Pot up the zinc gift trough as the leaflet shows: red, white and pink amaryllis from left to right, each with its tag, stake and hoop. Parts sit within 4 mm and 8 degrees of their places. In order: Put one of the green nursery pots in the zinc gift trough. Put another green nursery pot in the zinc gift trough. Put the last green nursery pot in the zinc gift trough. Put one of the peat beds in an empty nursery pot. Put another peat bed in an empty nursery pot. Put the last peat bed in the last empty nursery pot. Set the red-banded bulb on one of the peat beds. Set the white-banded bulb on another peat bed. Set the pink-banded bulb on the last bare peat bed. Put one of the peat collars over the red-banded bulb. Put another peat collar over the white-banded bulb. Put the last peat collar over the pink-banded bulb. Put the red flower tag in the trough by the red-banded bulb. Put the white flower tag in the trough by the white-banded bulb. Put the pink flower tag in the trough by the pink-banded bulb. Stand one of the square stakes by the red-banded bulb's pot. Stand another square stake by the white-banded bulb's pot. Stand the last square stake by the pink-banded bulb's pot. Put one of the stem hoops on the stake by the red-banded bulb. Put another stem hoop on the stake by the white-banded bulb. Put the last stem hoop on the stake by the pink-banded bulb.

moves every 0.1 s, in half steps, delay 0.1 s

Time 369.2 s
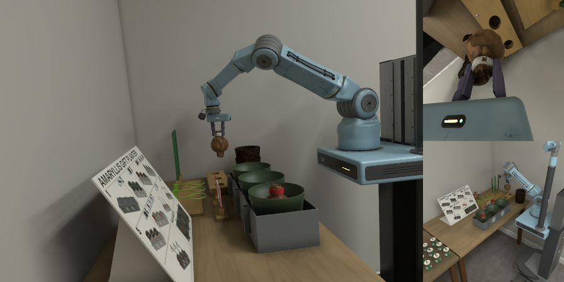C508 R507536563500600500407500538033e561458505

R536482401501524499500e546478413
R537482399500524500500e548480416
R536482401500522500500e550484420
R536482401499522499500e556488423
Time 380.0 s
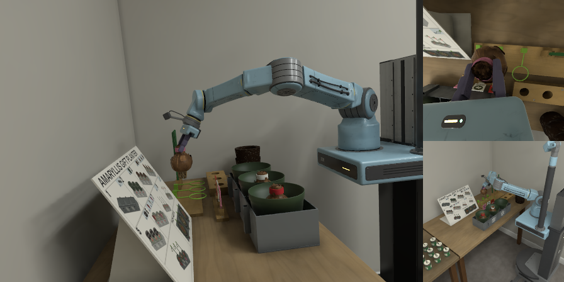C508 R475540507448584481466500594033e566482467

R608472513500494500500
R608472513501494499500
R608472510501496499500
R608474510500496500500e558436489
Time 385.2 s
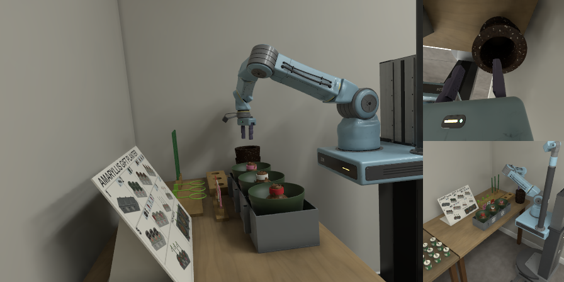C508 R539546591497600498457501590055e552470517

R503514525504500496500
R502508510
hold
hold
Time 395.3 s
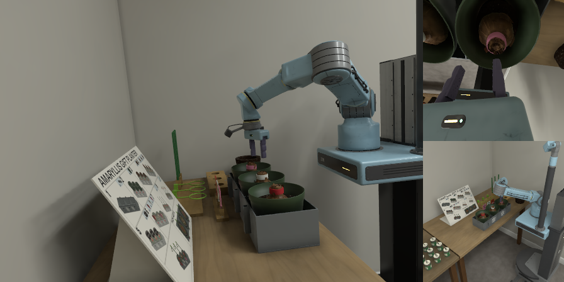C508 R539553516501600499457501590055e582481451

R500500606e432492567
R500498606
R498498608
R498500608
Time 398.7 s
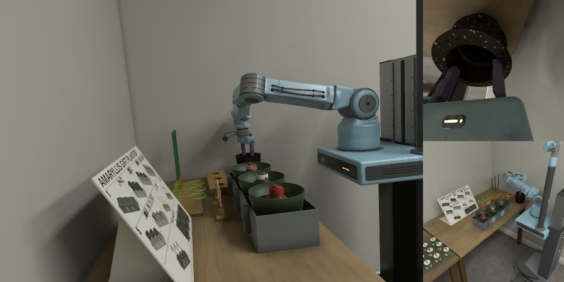C508 R538565598500600500457501590065e545487521

R500470500
R500484500
hold
hold
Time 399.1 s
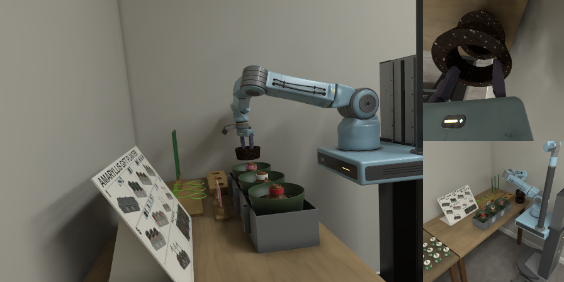C508 R538560598500600500457501590065e546484521

hold
R500490500
R500478494
R500460483
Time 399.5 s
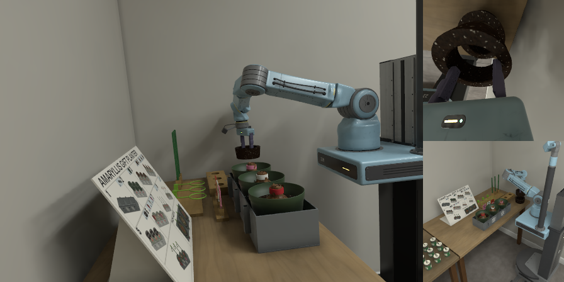C508 R538557597500600500457501590065e547482520

R498448465
R498448436e520466436
R498454414
R497468400
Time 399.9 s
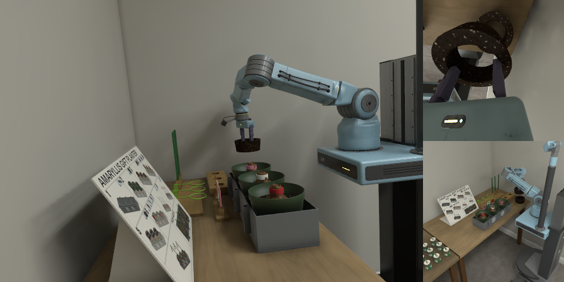C508 R538547584500600500457500590065e551475507

R499480398
R497488394
R497494391e540502402
R497496394e543508405
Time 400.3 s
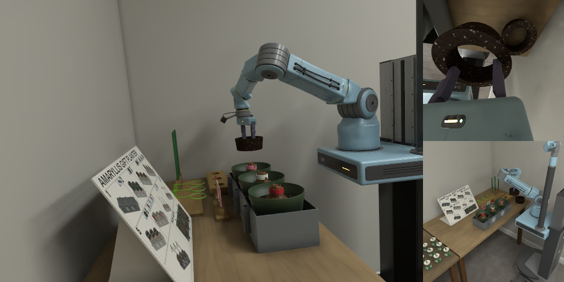C508 R537544561500600500458500591065e559472486

R497498391e548506407
R497496394e553506414
R499498393e557510416
R499498393
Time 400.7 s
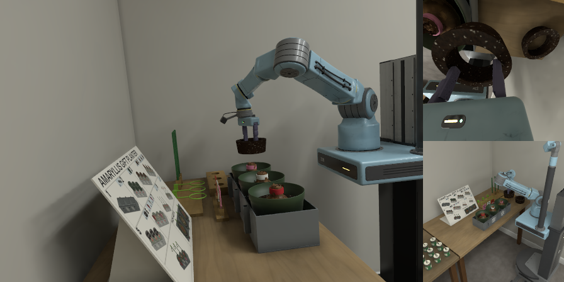C508 R537543538500600500457500590065e571474466

R497498394
R496496393
R497496394
R499498393
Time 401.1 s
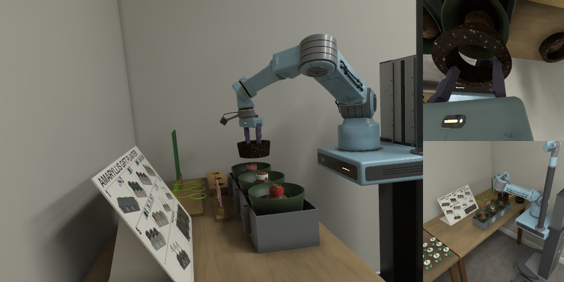C508 R536542514501600500458500591065e585477451

R499500395e560524447
R496502395e556530451
R496506395
R499510409
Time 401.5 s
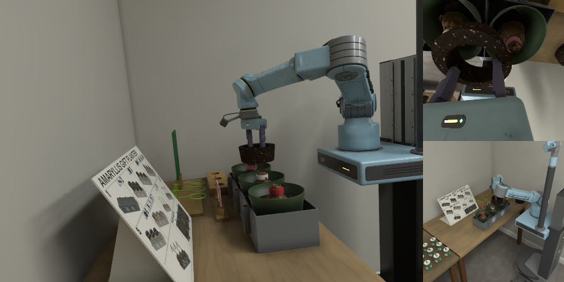C508 R535543491501600500458500591065e598482440

R499514429
R498516453
R498516476
R500508492
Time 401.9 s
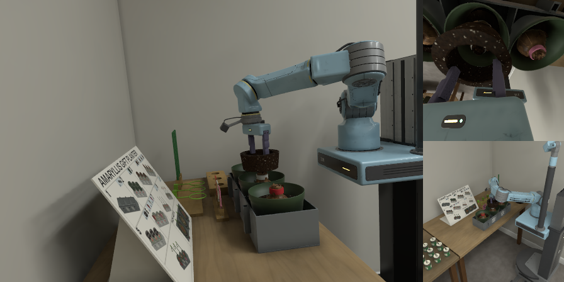C508 R535546480501600500458500591065e603487436

hold
hold
hold
hold
R501508499
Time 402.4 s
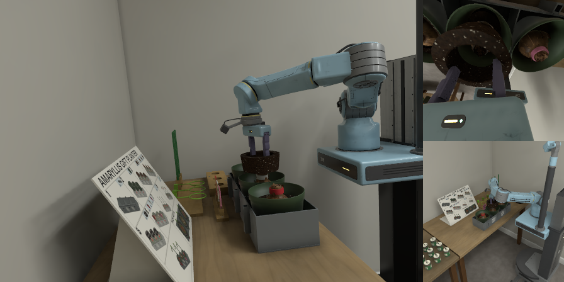C508 R535547479501600500457501591065e603487436

R503520497
R503538497
R503552500
R501562499
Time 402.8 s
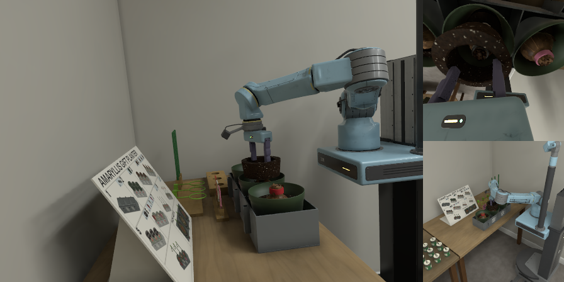C508 R536553479501600500457501590065e603490435

R500564500e494554492
R500556500e496550493
R500542500e493534499
R501530501e494522500
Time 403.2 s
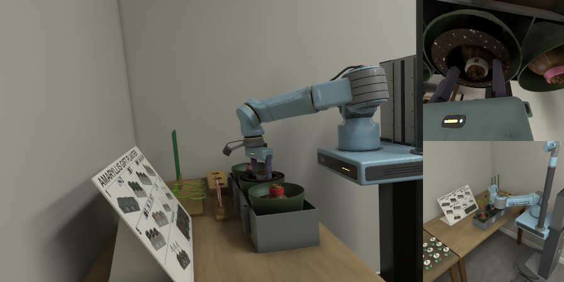C508 R536566479501600500458501591065e601503433

R500520500e499518499
R500510500
hold
hold
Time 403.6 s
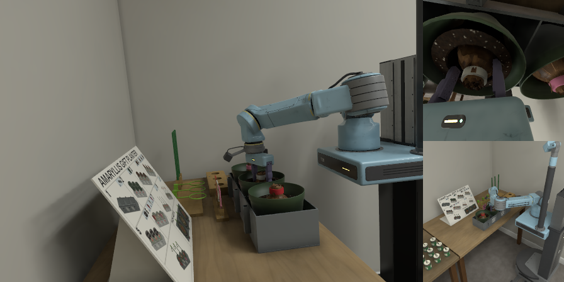C508 R536569479501600500458501591065e601506433

R500498500500500500495
hold
hold
hold
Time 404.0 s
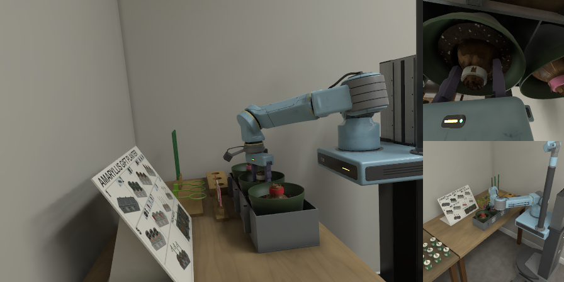C508 R536569479501600500458501591060e601505433

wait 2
R500490500
R500476500
R500456500
R501440504500500500495
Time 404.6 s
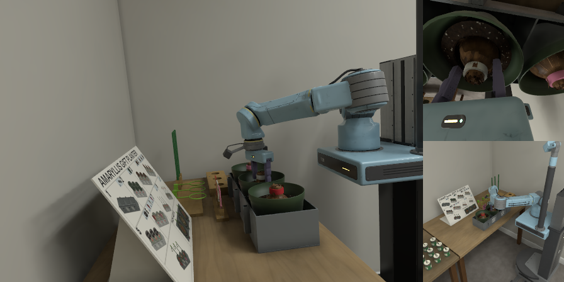C508 R536566479501600500457501591060e601503433

R502438524
R502450549
R500468578e461462529
R501484596e445474536
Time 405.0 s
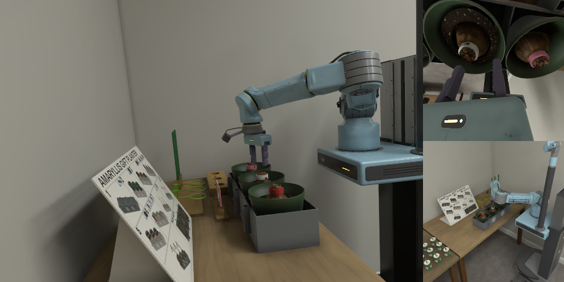C508 R536553489501600500457501590055e597490438

R503496606e437482542
R504504610
R503508609
R501510607
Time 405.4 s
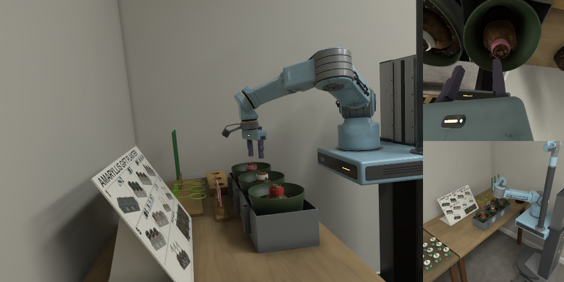C508 R537553513501600499457501590055e583486448

R503510606
R503510609e429498570
R504510610e430500577
R503510609e435500581
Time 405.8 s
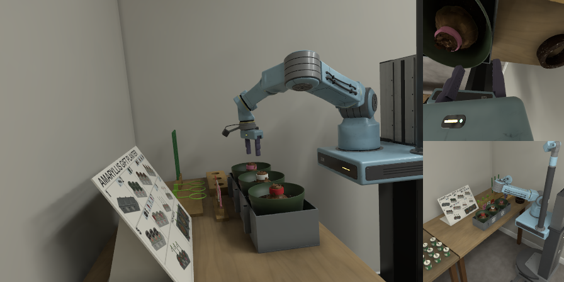C508 R538556536501600499457501590055e568485464

R503510609e437500590
R503510609e442502594
R501510607e447504594
R501512605e454506595
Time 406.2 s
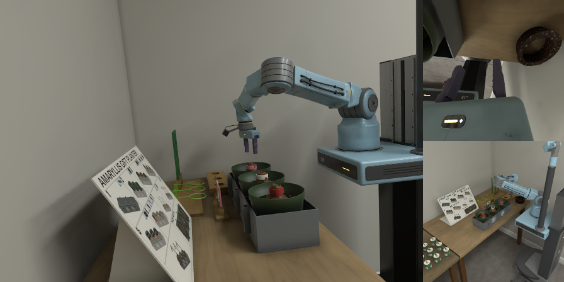C508 R538558560501600499457501590055e555485484

R504516607e457510601
R504520607e463516601
R504528602e467526597
R503536595
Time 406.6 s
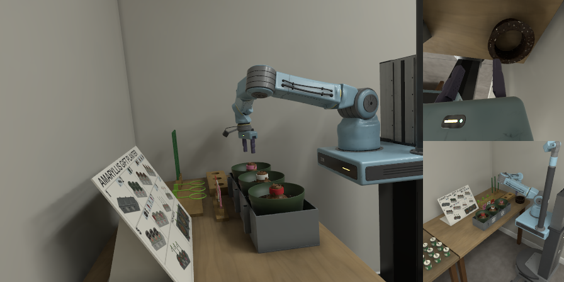C508 R539562583501600499457501590055e547488506

R502546575
R502550552
R500542528
R500528511
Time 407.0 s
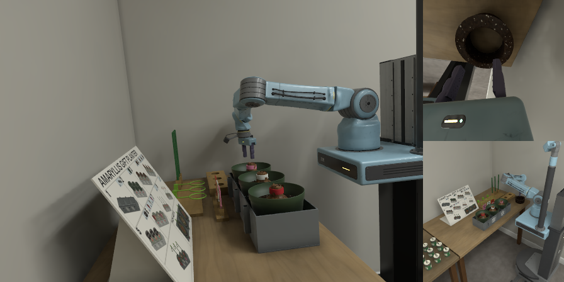C508 R539572596501600499458501591055e543496519

hold
R500504500
R500500500
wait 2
R500508500
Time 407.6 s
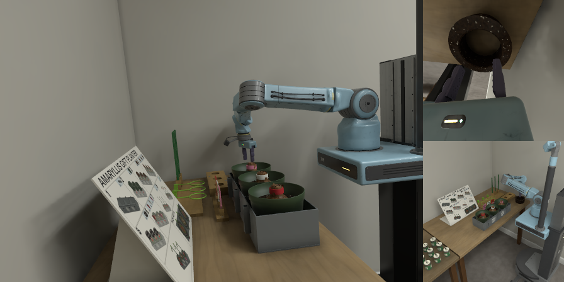C508 R539574596500600499457501591055e543497519

R497520500
R496536501
R497544503e494542503
R499538504
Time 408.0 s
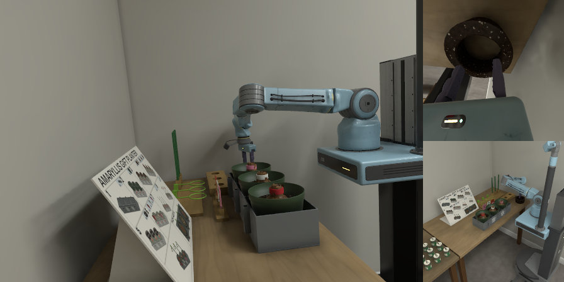C508 R539581596500600499458501591055e542503520

R497526503500500500512
R499512501
hold
hold
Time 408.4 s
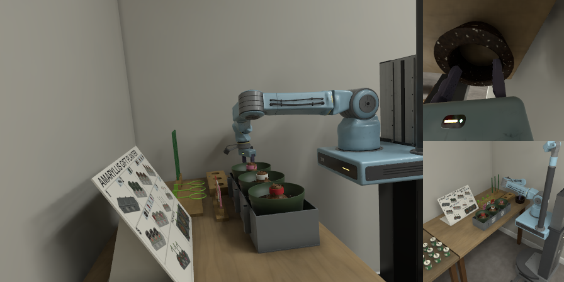C508 R539584597500600499458501591065e542506521

hold
R500490500
R500476500
R500456500
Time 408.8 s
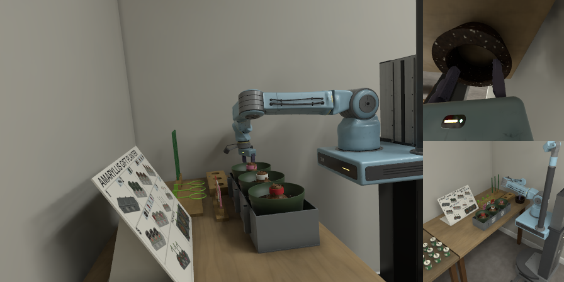C508 R539582597500600499457501591065e542504520

R500446500
R500454500
R500468500
R500484500
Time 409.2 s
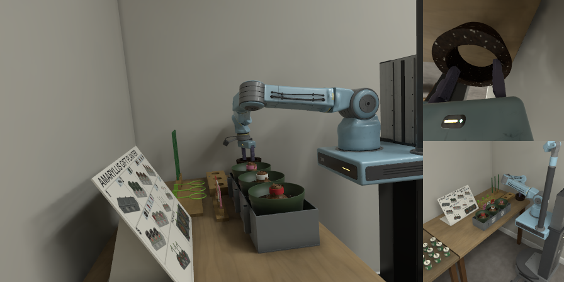C508 R539573597500600499457501590065e543496520

hold
hold
R500490497
R500476494
R498458484
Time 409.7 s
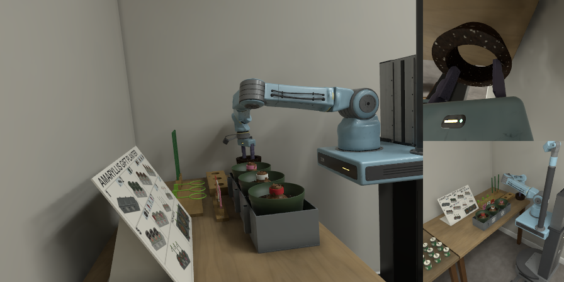C508 R539571596500600499458501591065e544494519

R497444469e512460467
R495436445e518458442
R495438422
R492448408
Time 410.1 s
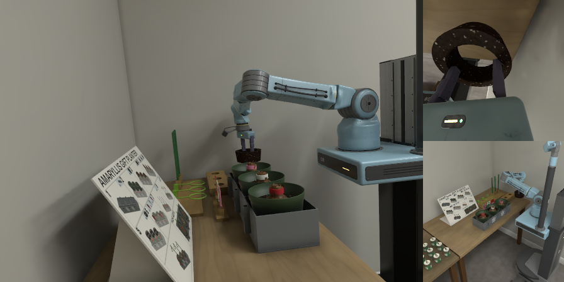C508 R538558587500600500457501590065e548485507

R492458403
R492466400
R492472397e541486406
R492474394e547492406
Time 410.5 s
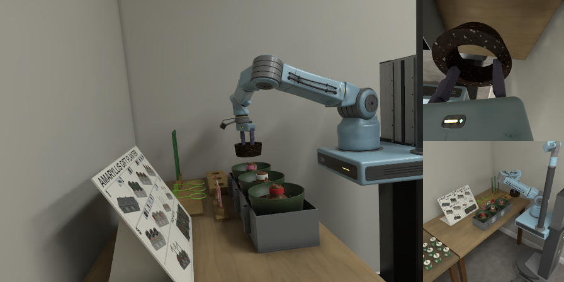C508 R536550569500600500457500590065e554479492

R490476395e550492415
R492476397e554492419
R492478397e557494422
R492482394e557504424
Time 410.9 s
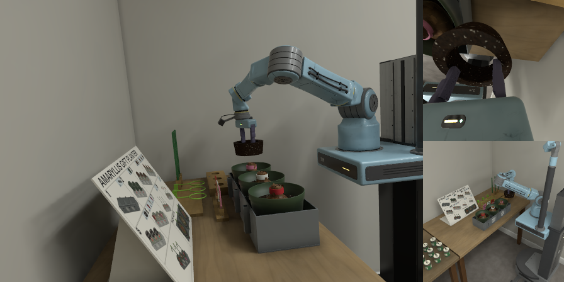C508 R534544542500600500458500591065e568477467

R492490400
R492504411
R493516429
R495520456
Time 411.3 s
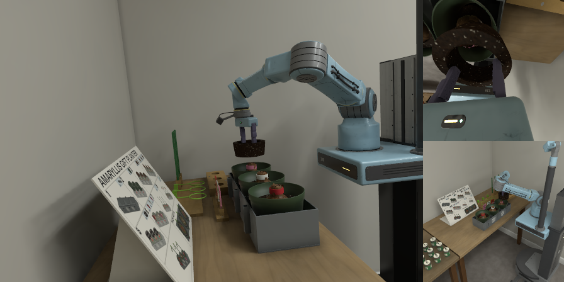C508 R532543522501600500458500591065e578481454

R498518479
R500512494
hold
R500500500
